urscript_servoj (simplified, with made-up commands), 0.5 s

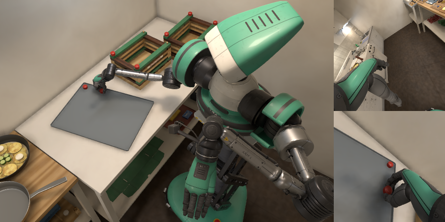R joints -12 29 52 81 11 -62 29, 223 -739 19, 0 0 -100, 26 -97 0, 19, tips 16 30 124, 23 65 125, 6 64 125, -10 40 61, -21 40 55. L joints 107 53 -71 121 75 -115 87, 409 198 450, 0 1 -100, -87 -50 0, 96, tips 15 12 123, 21 -106 124, 4 -106 125, -13 -107 122, -28 -104 102. Torso joints 388. Base. Camera 674 420 1244, -40 -49 -77, -76 65 -3
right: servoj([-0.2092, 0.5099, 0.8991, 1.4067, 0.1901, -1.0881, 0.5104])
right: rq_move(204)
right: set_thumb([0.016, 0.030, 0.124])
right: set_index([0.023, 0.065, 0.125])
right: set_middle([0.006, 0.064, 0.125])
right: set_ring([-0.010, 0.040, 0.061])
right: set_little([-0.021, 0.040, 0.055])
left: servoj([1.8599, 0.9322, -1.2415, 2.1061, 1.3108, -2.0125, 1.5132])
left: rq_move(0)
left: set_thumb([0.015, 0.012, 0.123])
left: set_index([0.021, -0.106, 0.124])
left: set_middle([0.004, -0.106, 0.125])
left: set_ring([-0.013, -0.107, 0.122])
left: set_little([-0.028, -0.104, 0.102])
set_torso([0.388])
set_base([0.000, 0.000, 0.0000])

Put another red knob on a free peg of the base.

right: servoj([-0.2646, 0.5617, 0.9904, 1.5537, 0.2557, -1.2644, 0.4944])
right: rq_move(245)
right: set_thumb([0.017, 0.049, 0.118])
right: set_index([0.022, 0.054, 0.122])
right: set_middle([0.006, 0.054, 0.121])
right: set_ring([-0.010, 0.041, 0.058])
right: set_little([-0.021, 0.040, 0.053])
left: servoj([1.8585, 0.9330, -1.2424, 2.1077, 1.3099, -2.0113, 1.5142])
